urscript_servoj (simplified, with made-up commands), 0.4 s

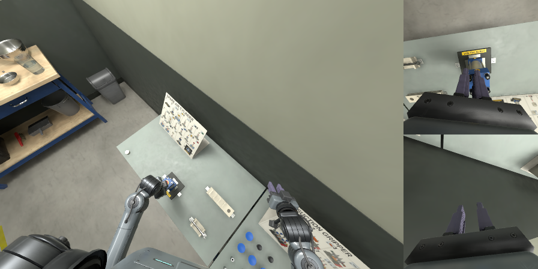R joints -38 12 11 136 -21 -51 26, 363 -300 314, 71 0 -71, 0 100 -1, 30. L joints -37 -2 5 123 -21 -86 -32, 218 242 169, 0 0 -100, 75 66 0, 13. Torso joints 700. Base. Head 15 64. Camera 220 16 992, 42 11 -90, 26 -97 0
right: servoj([-0.6712, 0.2096, 0.2003, 2.3765, -0.3579, -0.8898, 0.4614])
right: rq_move(174)
left: servoj([-0.6382, -0.0296, 0.0843, 2.1470, -0.3732, -1.5001, -0.5611])
left: rq_move(219)
set_torso([0.700])
set_base([0.000, 0.000, 0.0000])
set_head([0.2622, 1.1171])

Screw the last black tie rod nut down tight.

left: servoj([-0.6585, 0.0696, -0.0912, 2.1602, 0.0698, -1.4966, 0.1559])
left: rq_move(220)
set_base([0.000, 0.000, -0.0001])
set_head([0.2638, 1.1173])
